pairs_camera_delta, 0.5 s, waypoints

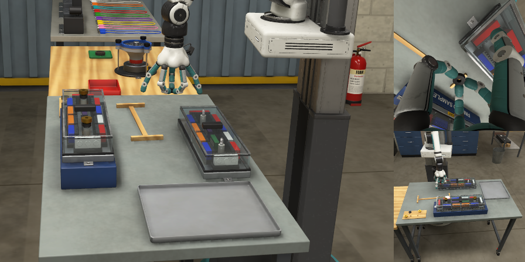R -79 -122 2065, -5 94 35, 6 35 -93, 20, tips 0 -18 132, 89 -29 145, 10 14 132, -11 14 132, -89 -29 145. Base. Camera 1583, 5 -94 -35

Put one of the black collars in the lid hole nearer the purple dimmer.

position x=+97 y=+39 z=-16 rotation rx=+0.6 ry=-10.5 rz=-4.3 grip=-15 thumb thumb_x=+0 thumb_y=+2 thumb_z=-2 index index_x=+0 index_y=+0 index_z=+0 middle middle_x=-1 middle_y=-1 middle_z=-1 ring ring_x=+2 ring_y=-3 ring_z=-2 little little_x=-1 little_y=+0 little_z=+0 | base forward=+0 left=+0 turn_left=+0.0
